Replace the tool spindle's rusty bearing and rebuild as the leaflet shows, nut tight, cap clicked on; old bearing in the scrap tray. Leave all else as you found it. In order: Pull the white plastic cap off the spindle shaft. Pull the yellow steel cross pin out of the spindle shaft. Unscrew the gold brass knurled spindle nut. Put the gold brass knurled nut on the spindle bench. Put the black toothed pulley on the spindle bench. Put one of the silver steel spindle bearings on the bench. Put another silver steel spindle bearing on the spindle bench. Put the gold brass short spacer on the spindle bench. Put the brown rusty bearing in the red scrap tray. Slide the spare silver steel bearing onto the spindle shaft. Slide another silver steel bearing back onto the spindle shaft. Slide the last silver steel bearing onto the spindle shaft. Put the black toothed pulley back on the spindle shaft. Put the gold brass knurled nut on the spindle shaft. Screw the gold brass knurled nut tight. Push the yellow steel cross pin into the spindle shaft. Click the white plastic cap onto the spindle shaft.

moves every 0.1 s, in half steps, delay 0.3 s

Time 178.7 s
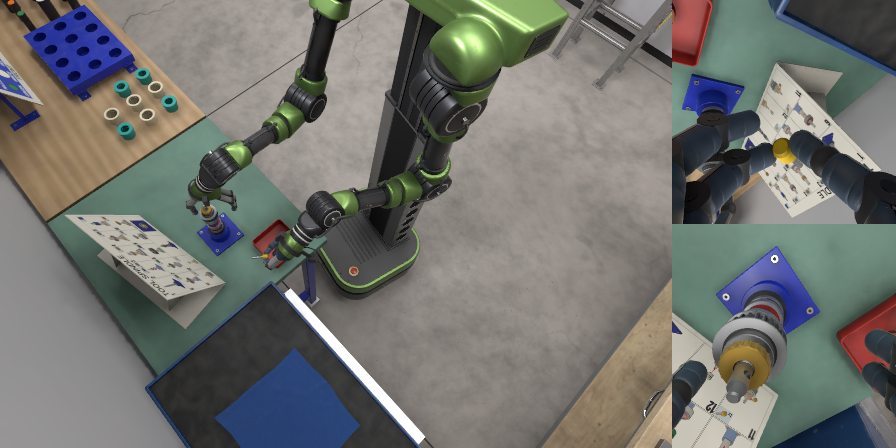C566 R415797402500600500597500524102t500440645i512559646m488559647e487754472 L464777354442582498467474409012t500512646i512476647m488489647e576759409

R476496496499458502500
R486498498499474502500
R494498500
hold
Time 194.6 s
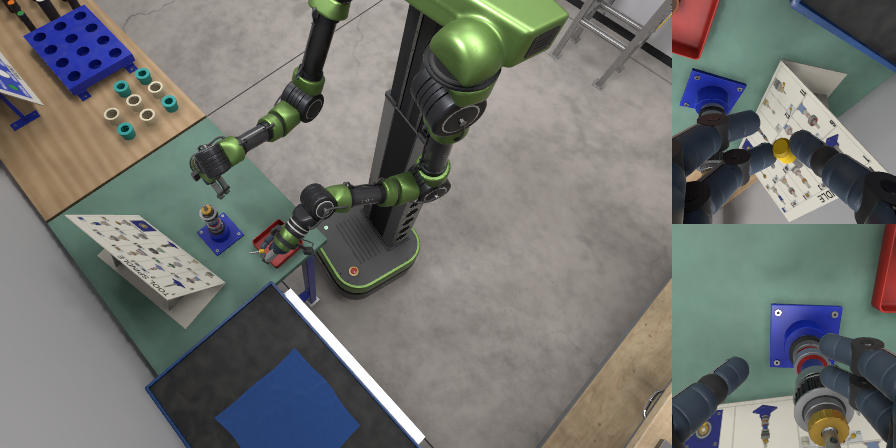C566 R415795419500600500577500436045t500468646i512531646m488531647e485754471 L461779359443582496471475408012t500512646i512476647m488489647e576760407

R478582611501462503500 L427528615499464502500
R476582610499464502500 L427530615499464502500
R478582611499464502500 L427530615500466500500
R478582611499464502500 L427530615500466500500
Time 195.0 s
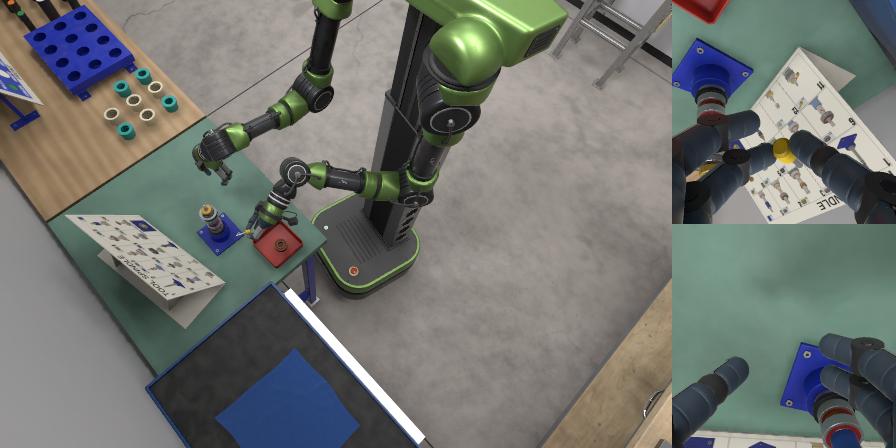C566 R411809439501600500591499459045t500468646i512531646m488531647e492758484 L448784379446582482492474404012t500512646i512476647m488489647e566760403

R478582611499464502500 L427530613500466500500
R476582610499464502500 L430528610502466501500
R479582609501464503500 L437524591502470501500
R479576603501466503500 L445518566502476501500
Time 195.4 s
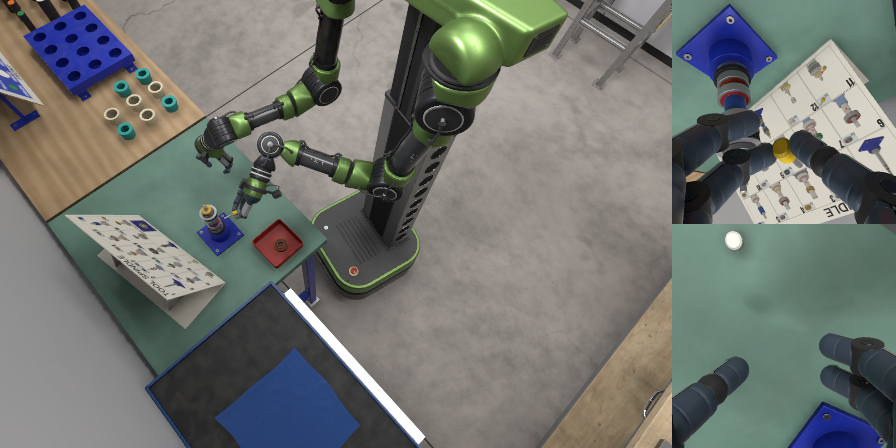C566 R407823456501600500598499478045t500468646i512531646m488531647e499760493 L436790397450582471511473404012t500512646i512476647m488489647e547759407

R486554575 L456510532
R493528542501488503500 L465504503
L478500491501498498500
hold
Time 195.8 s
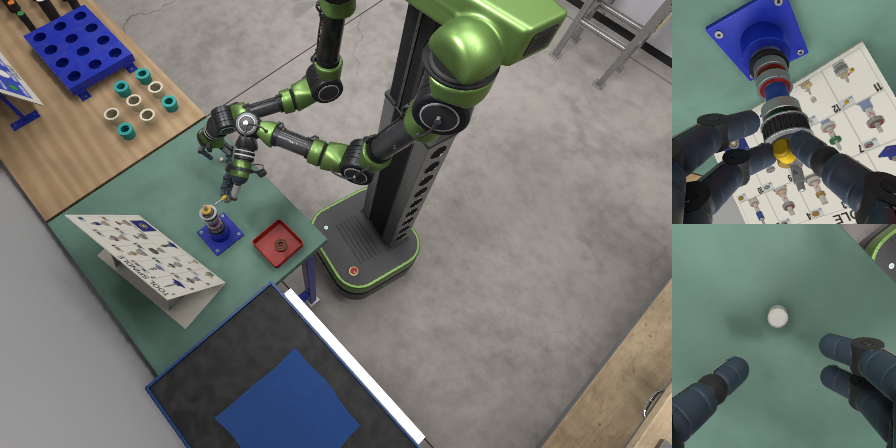C566 R403837474501600500600499498045t500468646i512531646m488531647e501760496 L425794411455581463527473408012t500512646i512476647m488489647e528752416

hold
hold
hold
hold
